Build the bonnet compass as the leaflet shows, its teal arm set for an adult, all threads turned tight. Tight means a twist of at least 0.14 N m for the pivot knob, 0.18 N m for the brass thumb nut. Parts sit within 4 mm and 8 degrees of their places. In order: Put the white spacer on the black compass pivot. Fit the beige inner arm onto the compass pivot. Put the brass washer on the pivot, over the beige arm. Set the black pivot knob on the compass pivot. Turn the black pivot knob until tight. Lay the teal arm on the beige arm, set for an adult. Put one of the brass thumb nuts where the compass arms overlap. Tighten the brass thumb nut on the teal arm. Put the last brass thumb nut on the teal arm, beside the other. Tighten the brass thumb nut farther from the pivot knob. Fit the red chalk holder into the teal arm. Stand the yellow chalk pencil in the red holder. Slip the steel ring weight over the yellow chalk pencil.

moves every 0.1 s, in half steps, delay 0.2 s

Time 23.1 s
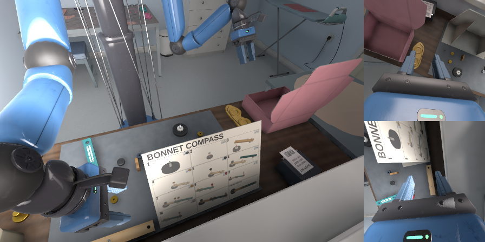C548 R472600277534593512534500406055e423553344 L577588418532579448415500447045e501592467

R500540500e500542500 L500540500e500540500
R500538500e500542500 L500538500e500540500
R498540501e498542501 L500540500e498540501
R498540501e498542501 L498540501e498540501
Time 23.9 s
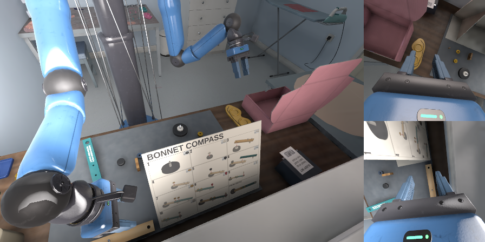C548 R472618277534593512533500406055e423571344 L577606418532579448415500447045e500611467

R500538500e500542500 L500540500e500540500
R500540500e500542500 L500540500e500540500
R500538500e500542500 L500538500e500540500
R500540500e500542500 L500538500e500540500
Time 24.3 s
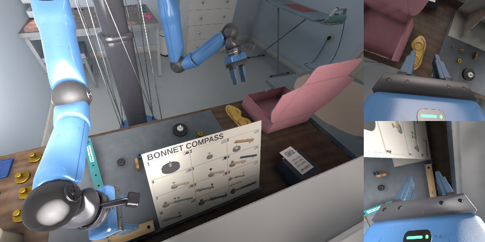C548 R472627277534593512534500406055e423580344 L577615418532579448415500447045e501620467

R500540500e498542501 L498540501e498540501
R500540500e498542501 L498540501e498540501
R500538500e500542500 L500540500e500540500
R500540500e500542500 L500540500e500540500
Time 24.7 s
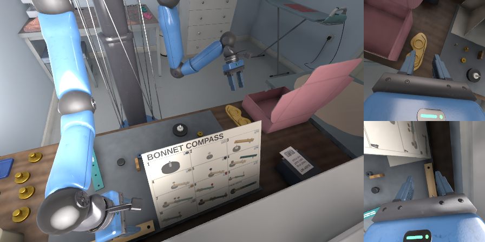C548 R472636277534593512534500406055e423589344 L577624418532579448415500447045e501629467

R500540500e498542501 L500540500e500540500
R498540501e498542501 L500538500e500540500
R498538501e498542501 L500538500e500540500
R500538500e500540500 L500540500e500540500
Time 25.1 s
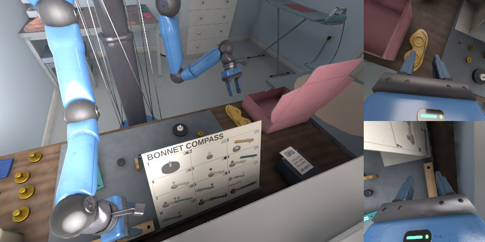C548 R472645277534593512534500406055e423598344 L577633418532579448415500447045e501638467

R500540500e500542500 L500540500e500540500
R501536502e500542500 L500536500e503540500
R500528500e500540500 L498528501e507540499
R500520500e500530500 L498522501e506530498
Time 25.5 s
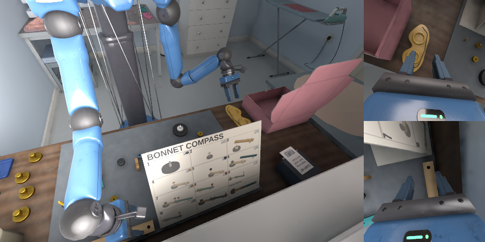C548 R472654277534593512533500406055e423607344 L577642418532579448415500447045e501647467

R500514500e500518500 L500514500e503518500
L500506500
hold
hold
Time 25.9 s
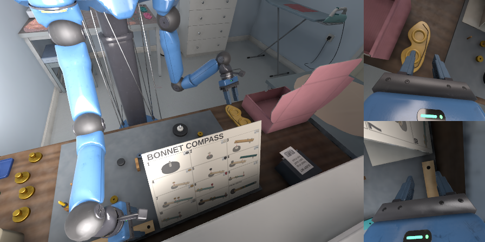C548 R472658277534593512534501406055e423614344 L577646418532579448415500447045e502654467

hold
hold
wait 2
R502508496
R502518490499500498500
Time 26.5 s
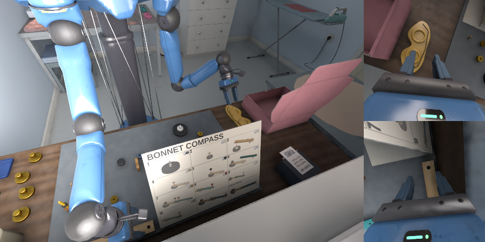C548 R472658277534593512534500406055e423614344 L577646418532579448415500447045e502654467

R502524487
R504528486
R504524489
R502516493
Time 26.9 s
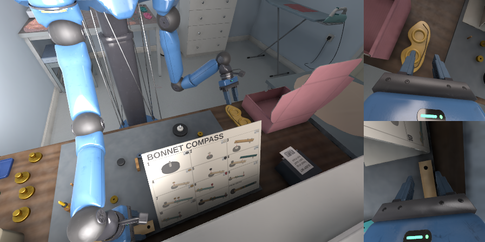C548 R473663274534593512534500406055e424611342 L577646418532579448415500447045e502654467

hold
hold
R500500500500500500470
hold
